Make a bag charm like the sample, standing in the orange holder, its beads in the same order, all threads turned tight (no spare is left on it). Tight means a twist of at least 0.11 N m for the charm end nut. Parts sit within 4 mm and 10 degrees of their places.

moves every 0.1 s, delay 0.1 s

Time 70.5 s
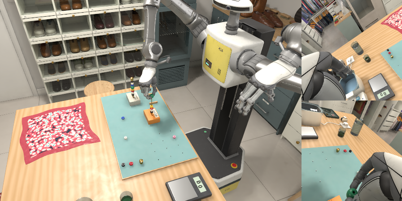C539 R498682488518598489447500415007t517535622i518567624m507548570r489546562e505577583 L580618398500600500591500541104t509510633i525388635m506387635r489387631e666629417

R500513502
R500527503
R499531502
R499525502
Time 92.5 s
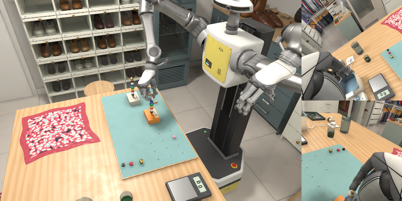C539 R497687489526594477433500426003t517537622i518564624m507548573r489545564e493588591 L580618398500600500591500541104t509510633i525388635m506387635r489387631e666628417

Rt499503499i501496498r500500501
R501499502t499503499
Rt499503499
Rt499503500
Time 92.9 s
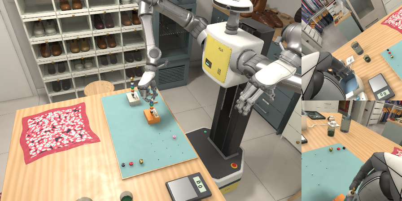C539 R498688489526594477433500425003t517537622i519564624m507548573r489545565e492590591 L581618398500600500591500541104t509510633i525388635m506387635r489387631e666629417

R500499501t499503499
Rt499503499
Rt499503499
Rt499503499
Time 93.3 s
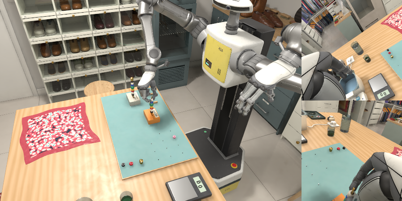C539 R498689489526594477433500426004t517536622i519564624m507548573r489545565e492590591 L580618398500600500591500541104t509510633i525388635m506387635r489387631e666629417

Rt500502500i500498500
Rt500500499i500499500
Rt500499500i500501500
hold
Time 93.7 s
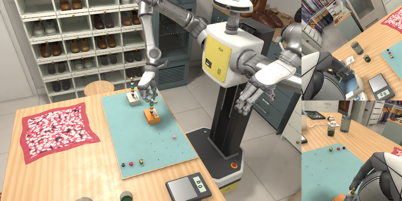C539 R498689489526594477433500425005t517536622i519564624m507548573r489545565e492590591 L580618398500600500591500541104t509510633i525388635m506387635r489387631e666629417

Rt500499500i500501499
Rt500498500i500502500
Rt499495500i499505500
Rt499494500i499507500m500499504r500499503
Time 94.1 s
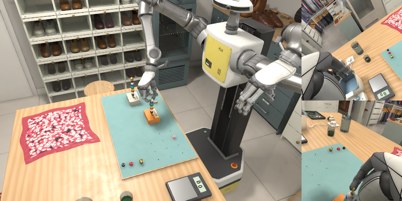C539 R498689489526594477433500426007t517534622i519566624m507548573r489545565e492590591 L580618398500600500591500541104t509510633i525388635m506387635r489387631e666629417

Rm500499505r500499504
Rm500499505r500499505
Rm500500504
hold
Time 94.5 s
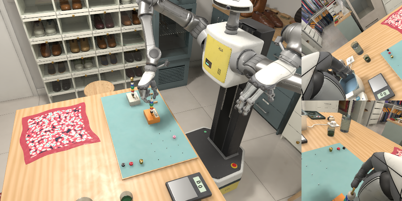C539 R498689489526594477433500426015t516529622i518573623m507547578r490543570e492590591 L580618398500600500591500541104t509510633i525388635m506387635r489387631e666629417

R497498505
R491495510
R487491514501499501500
R487487514502497503500
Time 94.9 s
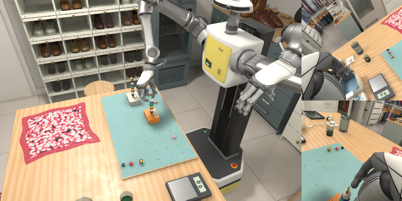C539 R495688491526594477433500425015t516528622i518573624m507547580r490543571e492589593 L580618398500600500591500541104t509510633i525388635m506387635r489387631e666629417

R491483510504495506500
R498479504507493509500
R502476499508491511500
R504476498508490512500
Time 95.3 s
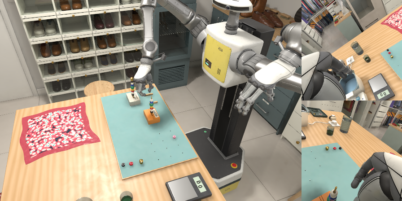C539 R492681494518597485440499420015t516528622i518573624m507547580r490543571e499580593 L580618398500600500591500541104t509510633i525388635m506387635r489387631e666629417

R504477499508490512500
R503477499508490512500
R503481499506480509500
R503490500503462505500
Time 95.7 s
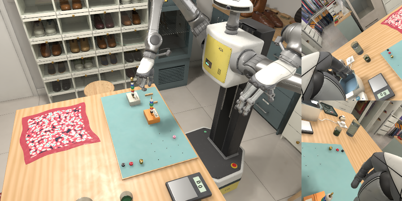C539 R492671493503600498453499412015t516528622i518573624m507547580r490543571e516566585 L580618398500600500591500541104t509510633i525388635m506387635r489387631e666628417

R499497502501448501500
R496501503500443500500e454541515
R498501503499442499500e460543501
R501500502500442499500e464546489
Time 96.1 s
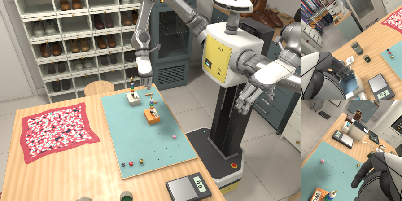C539 R492670493499600500524501403015t516528622i518573624m507547580r490543571e505574589 L580618398500600500591500541104t509510633i525388635m506387635r489387631e666628417

R502499501500442499500
R500500502500442499500
R500501502500441499500
R500501502501442499500
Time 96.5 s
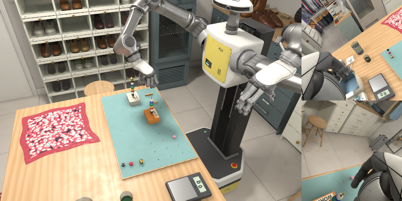C539 R492670493499600500588501453015t516528622i518573624m507547580r490543571e494590582 L581618397500600500591500541104t509510633i525388635m506387635r489387631e666629417

R500501502501442499500
R501500501501442500500e514528444
R502500501501442500500
R502500502502442500500
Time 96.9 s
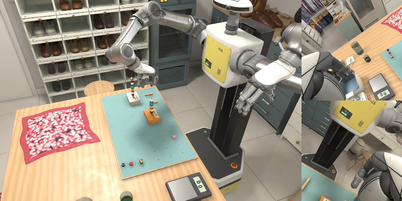C539 R492670493500600499594501533015t516528622i518573624m507547580r490543571e496602562 L580618398500600500591500541104t509510633i525388635m506387635r489387631e666629417

R501500502501442500500e525505462
R501500502501442501500
R501500502501442501500
R501500502501442501500
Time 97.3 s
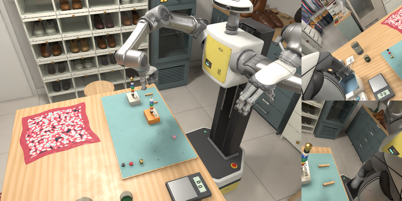C539 R492670493500600499539500592015t516528622i518573624m507547580r490543571e506603548 L580618398500600500591500541104t509510633i525388635m506387635r489387631e666628417

R500500502500442501500e518474499
R500500502500441501500
R501499502500441500500
R501499502500442500500e505472522
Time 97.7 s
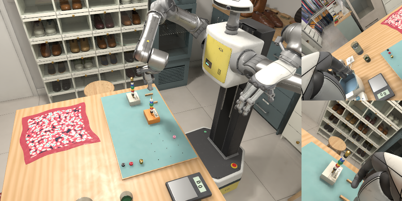C539 R492670493500600500458500591015t516528622i518573624m507547580r490543571e513592549 L580618398500600500591500541104t509510633i525388635m506387635r489387631e666628417

R500500502500442500500
R500499501499442500500
R501499501499442500500
R501499501499442500500e482490544
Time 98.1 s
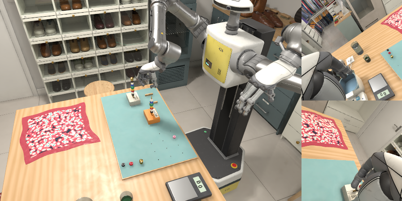C539 R492670493500600500405500530015t516528622i518573624m507547580r490543571e512581561 L580618398500600500591500541104t509510633i525388635m506387635r489387631e666628417

R501499501499442500500
R501499502499442499500
R501499502499454499500
R500499502498476500500e486509522
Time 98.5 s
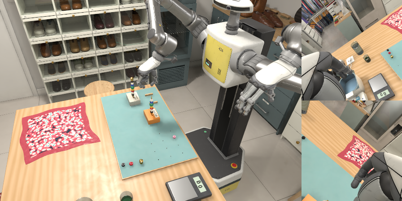C539 R492670493500600501413501451015t516528622i518573624m507547580r490543571e503580581 L581618398500600500591500541104t509510633i525388635m506387635r489387631e666628417

hold
hold
hold
R500500502
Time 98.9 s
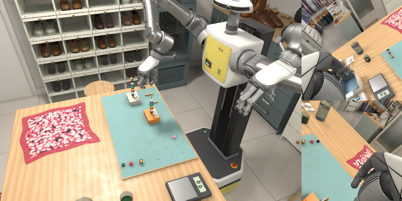C539 R493670493499600500419500441015t516528622i518573624m507547580r490543571e500581586 L581618397500600500591500541104t509510633i525388635m506387635r489387631e666629417

hold
R499501503
hold
hold
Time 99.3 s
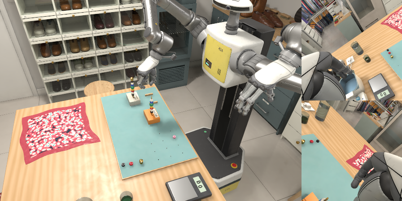C539 R492670494500600500419500441015t516528622i518573624m507547580r490543571e499582587 L580618398500600500591500541104t509510633i525388635m506387635r489387631e666628417

hold
hold
hold
Re488515503
Re477529506
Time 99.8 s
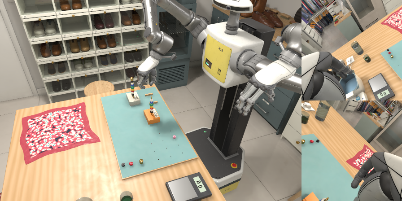C539 R492670493500600500419500441015t516528622i518573624m507547580r490543571e499582587 L580618398500600500591500541104t509510633i525388635m506387635r489387631e666629417

Re474537507
Re476539505
Re477541504
Re479541502
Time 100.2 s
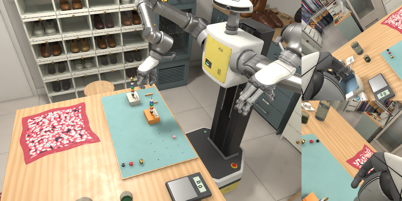C539 R492670494500600500419500441015t516528622i518573624m507547580r490543571e490595590 L580618398500600500591500541104t509510633i525388635m506387635r489387631e666629417

Re482540500
Re489528499
hold
hold
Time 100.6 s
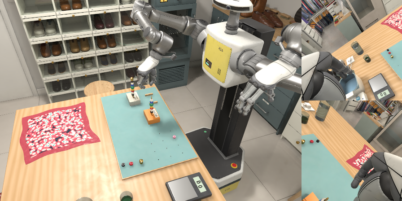C539 R492670493500600500419500441015t516528622i518573624m507547580r490543571e483609591 L580618398500600500591500541104t509510633i525388635m506387635r489387631e666629417

hold
hold
B500501500
B501508500
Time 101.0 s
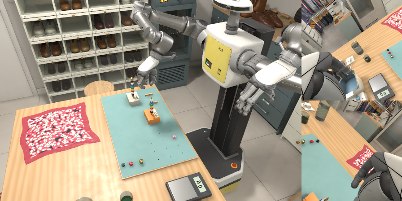C539 R492670493500600500419500441015t516528622i518573624m507547580r490543571e483610591 L581618398500600500591500541104t509510633i525388635m506387635r489387631e666629417

B503521500
B506534500
B507545501
R502500496 B508551501
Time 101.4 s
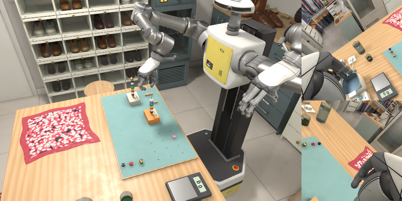C539 R494670488500600499419499441015t516528622i518573624m507547580r490543571e485610583 L582617392500600499591500541104t509510633i525388635m506387635r489387631e668629409

B509553501
B509551500
B507544500
B505533500
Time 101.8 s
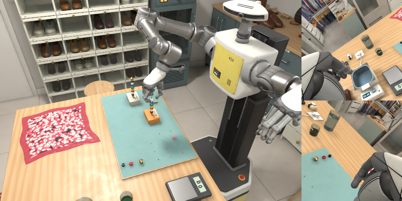C539 R500670464500600500419500441015t516528622i518573624m507547580r490543571e490610562 L589619368500600501591500541104t509510633i525388635m506387635r489387631e674629388

B503520501
hold
hold
hold
